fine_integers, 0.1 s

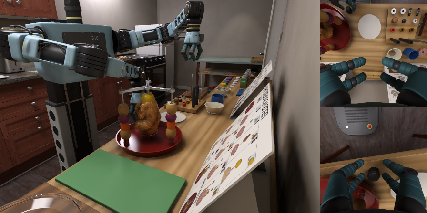R 257 161 824, 11 0 -99, 2 100 0, 40, tips 18 -28 131, 19 28 131, -19 28 131, -19 -29 131. L 438 330 1091, 0 -1 -100, -13 99 -1, 28, tips 19 22 109, 19 -22 109, -19 -22 109, -19 22 109. Base. Camera 856 -477 1197, -57 75 -34, 80 60 -2
25706,16101,82364,318,30335,-47,4013,1845,-2830,13127,1857,2803,13100,-1857,2836,13090,-1857,-2855,13094,43835,32997,109096,2077,-31336,93,2775,1851,2209,10905,1857,-2186,10872,-1857,-2185,10899,-1857,2191,10901,0,0,0

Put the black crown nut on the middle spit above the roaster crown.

25668,16089,81837,328,30317,-26,4058,1846,-2850,13130,1857,2863,13122,-1857,2841,13114,-1857,-2890,13099,43827,32999,109098,2073,-31338,88,2831,1851,2221,10841,1857,-2243,10869,-1857,-2236,10827,-1857,2259,10826,1,4,0
